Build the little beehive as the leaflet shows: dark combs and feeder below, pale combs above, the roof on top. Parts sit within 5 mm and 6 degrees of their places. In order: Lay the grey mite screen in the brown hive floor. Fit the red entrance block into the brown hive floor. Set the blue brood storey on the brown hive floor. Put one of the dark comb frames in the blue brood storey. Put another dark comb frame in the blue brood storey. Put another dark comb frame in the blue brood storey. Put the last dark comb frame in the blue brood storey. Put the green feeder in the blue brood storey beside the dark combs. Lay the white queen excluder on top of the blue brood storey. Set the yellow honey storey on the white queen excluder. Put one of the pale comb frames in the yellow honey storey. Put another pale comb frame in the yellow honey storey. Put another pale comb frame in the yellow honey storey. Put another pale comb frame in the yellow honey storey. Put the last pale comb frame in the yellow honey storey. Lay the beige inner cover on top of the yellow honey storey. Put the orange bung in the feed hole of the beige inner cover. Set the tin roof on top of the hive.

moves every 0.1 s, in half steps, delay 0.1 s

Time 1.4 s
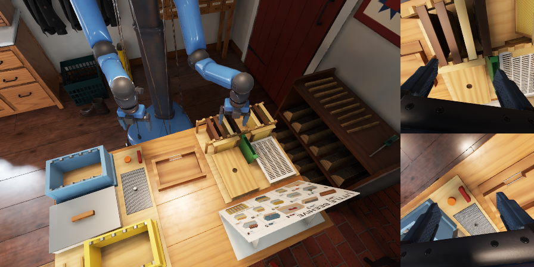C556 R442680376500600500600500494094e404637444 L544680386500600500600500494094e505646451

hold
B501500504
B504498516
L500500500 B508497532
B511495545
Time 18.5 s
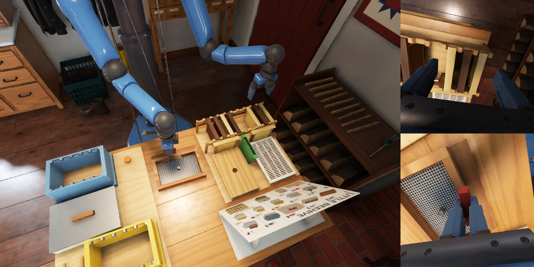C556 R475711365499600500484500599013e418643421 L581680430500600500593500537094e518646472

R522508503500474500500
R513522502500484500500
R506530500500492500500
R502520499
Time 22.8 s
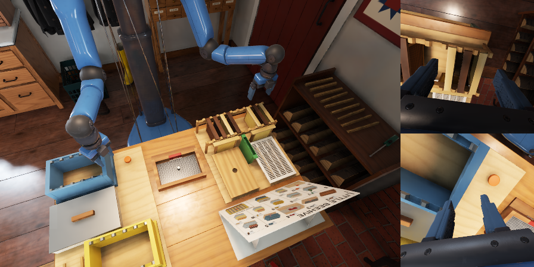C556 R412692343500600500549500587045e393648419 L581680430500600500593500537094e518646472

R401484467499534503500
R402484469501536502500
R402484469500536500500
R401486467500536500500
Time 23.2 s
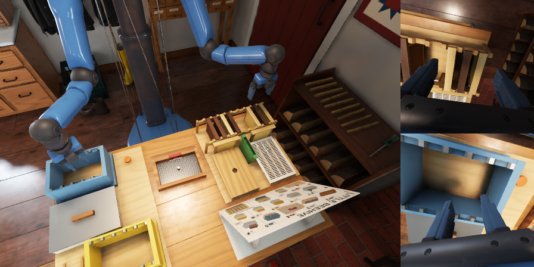C556 R387688335500600500573500568045e386646414 L581680430500600500593500537094e518646472

R401488467501534502500
R406500470501534502500
R416516473498530501500
R443532482498520501500
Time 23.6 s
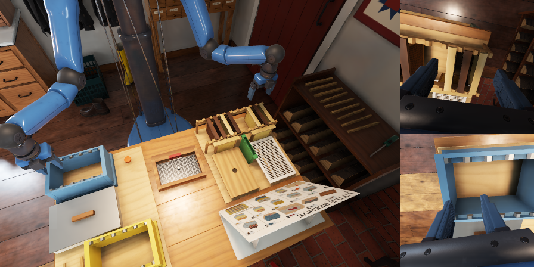C556 R365686329500600500589499546045e378641406 L581680430500600500593500537094e518646472

R472538493500510500500
R490524497
hold
R502498499499500503500
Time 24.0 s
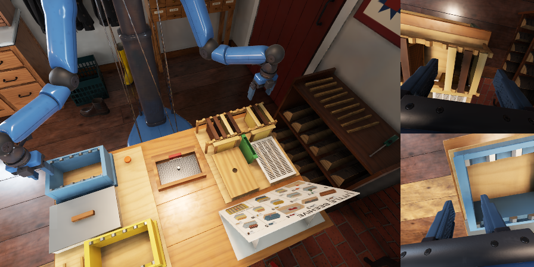C556 R357693326501600500593499536045e374639404 L581680430500600500593500537094e518646472

hold
R501500502
R501504502
R500516500
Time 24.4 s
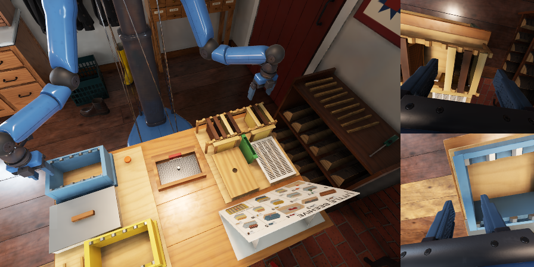C556 R357693326500600500593500536045e374640404 L581680430500600500593500537094e518646472

R502532499
R502540499
R500544500
R500546500
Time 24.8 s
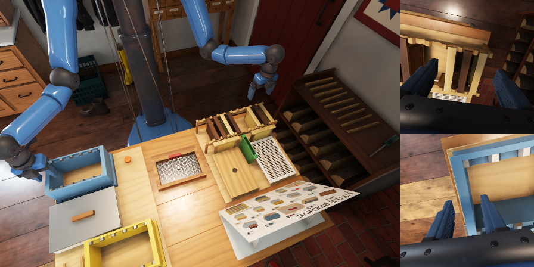C556 R357699326500600500593500536045e374640404 L581680430500600500593500537094e518646472

R500546500
R500542500
R500534500
R500520500
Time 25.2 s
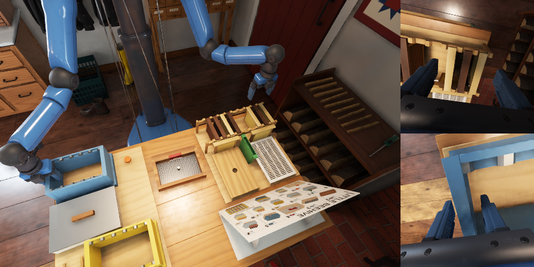C556 R357709326500600500593500536045e374639403 L581680430500600500593500537094e518646472

hold
hold
R499498503499500498460
R499498503499500498460
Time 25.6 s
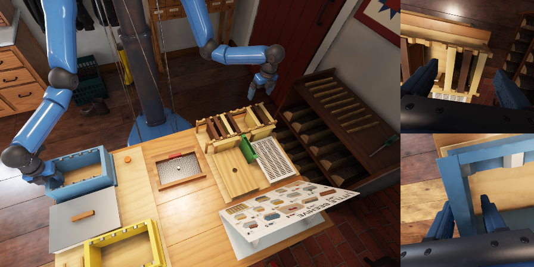C556 R357712326500600500593500536045e374639403 L581680430500600500593500537094e518646472

R500500500500500500460
R500500500500500500462
hold
R500498500500500500500
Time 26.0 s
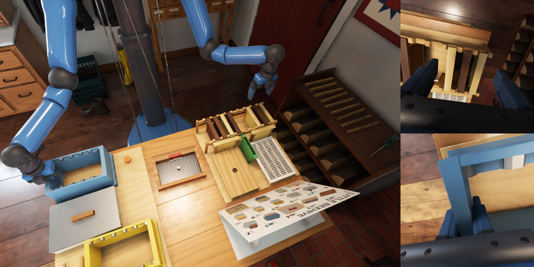C556 R357712326500600500593500536020e374639403 L581680430500600500593500537094e518646472

R500496500
R500486500
R500470500
R503456501
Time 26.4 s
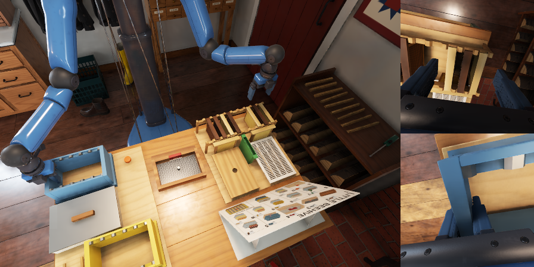C556 R357710326499600499593501536020e374639403 L581680429500600500593500537094e518646472

R503444501
R501450502
R500464500
R500482500
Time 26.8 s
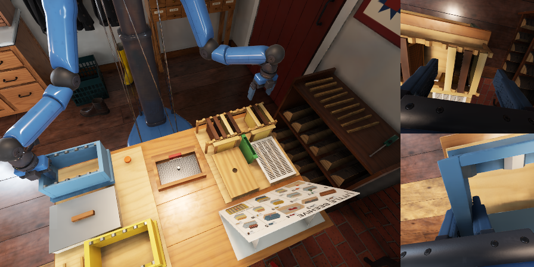C556 R357700326499600499593501536020e375640404 L581680430500600500593500537094e518646472

R500492500
hold
R501496502502500495500
hold
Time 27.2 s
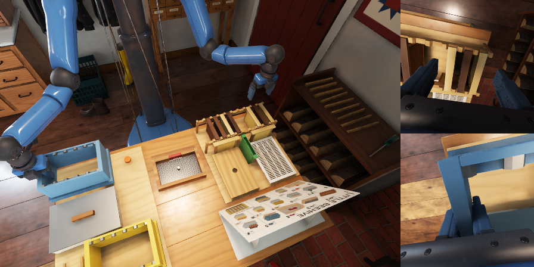C556 R357699326499600499593501536020e375640404 L581680429500600500593500537094e518646472

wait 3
R503494501
hold
R503494503501500496500
hold
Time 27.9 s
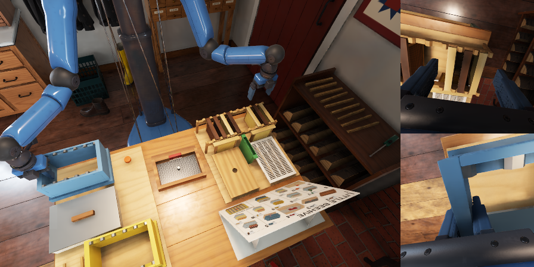C556 R357699326500600500593500536020e374640404 L581680430500600500593500537094e518646472

R501496502
hold
R510488503
R525476504
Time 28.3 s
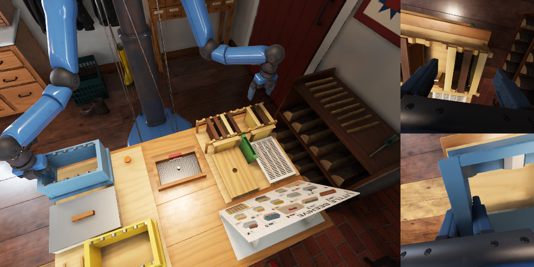C556 R357699326500600500593500536020e374640404 L581680430500600500593500537094e518646472

R548472509
R575478514
R593486518
R599492516503502497500
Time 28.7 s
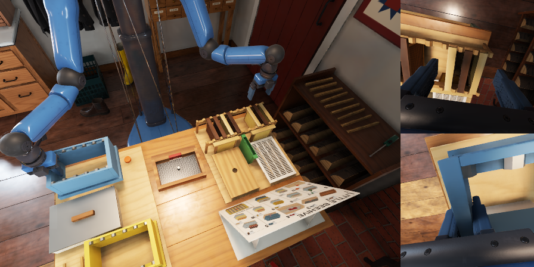C556 R370695328500600499593500536020e379642407 L581680430500600500593500537094e518646472

R599494516
R599494516
R600496518
R600496518501500496500
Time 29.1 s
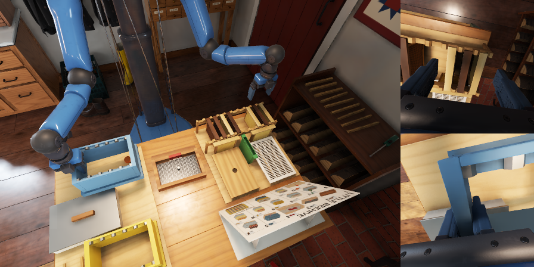C556 R389694330500600500594500535020e387644410 L581680430500600500593500537094e518646472

R599494516
R599494516
R599494516502500495500
R599494516
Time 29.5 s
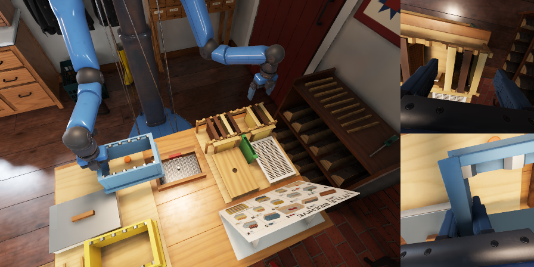C556 R414694334500600500594501534020e395644412 L581680430500600500593500537094e518646472

R599494516
R599494516501502496500
R599496516
R599496516
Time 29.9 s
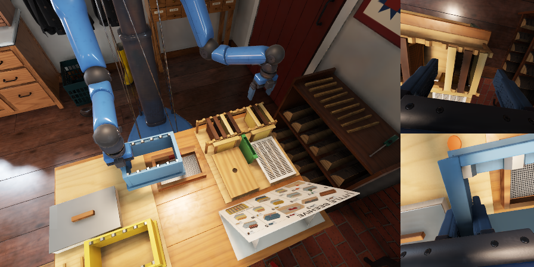C556 R436694337500600500595501533020e403642411 L581680430500600500593500537094e518646472

R596506515
R590520515502500493500
R568530512
R536536506
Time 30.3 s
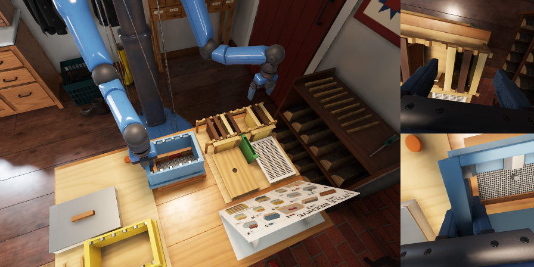C556 R457698340500600500595500532020e413638408 L581680430500600500593500537094e518646472

R514528504
R503510501
hold
hold
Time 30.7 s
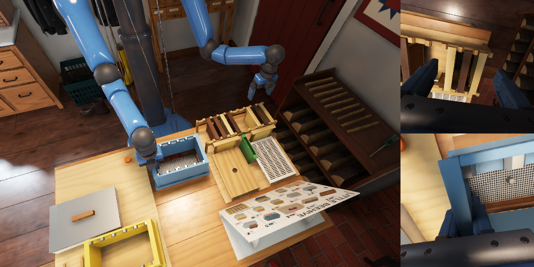C556 R460703341501600500595499533020e416636407 L581680429500600500593500537094e518646472

hold
R499510498501500497500
R497524499
R497524499501500497500
